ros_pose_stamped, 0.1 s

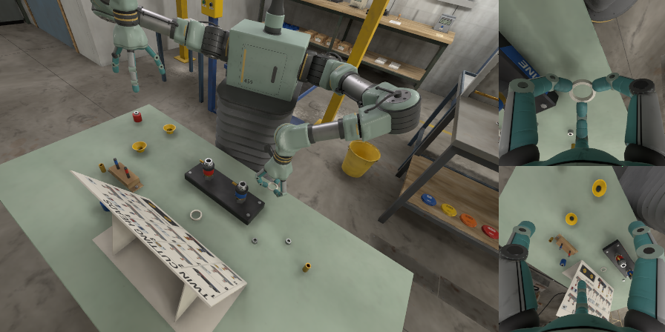R 346 -350 310, 0 0 -100, 0 100 0, 142, tips 0 -82 147, 71 41 147, -71 41 147. L 390 167 37, 0 -1 -100, -95 32 0, 34, tips 0 25 132, 21 -12 132, -22 -13 131. Base. Camera 955 161 685, -70 -11 -71, -29 95 13
right_pose: {position: {x: 0.3455, y: -0.3502, z: 0.3099}, orientation: {x: 0.000, y: 1.000, z: -0.001, w: 0.000}}
right_gripper: {position: 0.1421}
right_thumb: {thumb_x: 0.0000, thumb_y: -0.0818, thumb_z: 0.1467}
right_index: {index_x: 0.0707, index_y: 0.0408, index_z: 0.1467}
right_middle: {middle_x: -0.0707, middle_y: 0.0408, middle_z: 0.1467}
left_pose: {position: {x: 0.3898, y: 0.1671, z: 0.0374}, orientation: {x: 0.581, y: -0.814, z: 0.003, w: 0.004}}
left_gripper: {position: 0.0335}
left_thumb: {thumb_x: 0.0000, thumb_y: 0.0252, thumb_z: 0.1318}
left_index: {index_x: 0.0208, index_y: -0.0119, index_z: 0.1317}
left_middle: {middle_x: -0.0217, middle_y: -0.0126, middle_z: 0.1314}
base: {forward: 0.0000, left: 0.0000, turn_left: 0.000}

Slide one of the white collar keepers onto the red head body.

right_pose: {position: {x: 0.3453, y: -0.3502, z: 0.3100}, orientation: {x: 0.000, y: 1.000, z: -0.002, w: 0.000}}
left_pose: {position: {x: 0.3907, y: 0.1603, z: 0.0429}, orientation: {x: 0.581, y: -0.814, z: 0.003, w: 0.004}}
left_gripper: {position: 0.0189}
left_thumb: {thumb_x: 0.0000, thumb_y: 0.0201, thumb_z: 0.1295}
left_index: {index_x: 0.0129, index_y: -0.0077, index_z: 0.1276}
left_middle: {middle_x: -0.0144, middle_y: -0.0083, middle_z: 0.1275}
base: {forward: -0.0001, left: -0.0001, turn_left: 0.000}
